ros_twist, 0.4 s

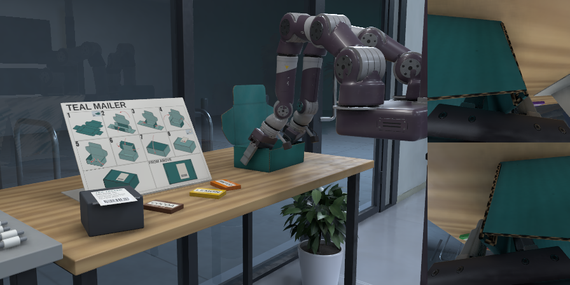R 511 -132 814, 52 -15 -84, -8 97 -23, 42. L 494 124 813, 49 24 -84, -6 97 24, 40. Base. Camera -467 1280 1102, 69 -71 -14, -71 -70 -1

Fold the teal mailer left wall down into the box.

right_twist: {linear: {x: 0.003, y: 0.004, z: 0.000}, angular: {x: 0.00, y: 0.01, z: -0.01}}
right_gripper: {position: 0.048}
left_twist: {linear: {x: 0.001, y: -0.004, z: -0.002}, angular: {x: -0.01, y: -0.01, z: 0.01}}
left_gripper: {position: 0.048}
cmd_vel: {linear: {x: 0.000, y: 0.000}, angular: {z: 0.000}}
